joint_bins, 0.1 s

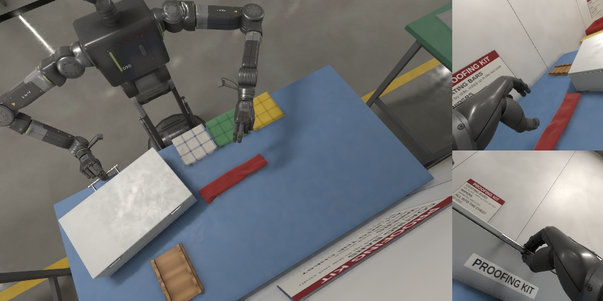R joints 17 83 -80 112 -94 -68 156, 368 -357 968, 86 19 -48, 47 10 88, 0, tips 16 44 122, 23 51 124, 6 48 123, -10 42 56, -22 42 51. L joints 65 67 -69 106 80 -26 7, 537 222 1098, 34 -34 -88, -75 46 -47, 60, tips 15 -9 124, 24 -84 125, 6 -84 125, -10 -40 66, -22 -39 59. Torso joints 391. Base. Camera 935 15 2019, -36 13 -92, 48 87 -6

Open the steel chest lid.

128 129 128 129 129 129 128 0 128 128 128 128 128 128 128 128 128 128 128 128 128 128 128 128 128 128 128 128 128 128 160 128 128 128 128 128 128 128 128 128 128 128 128 128 128 128 128 128 128 128
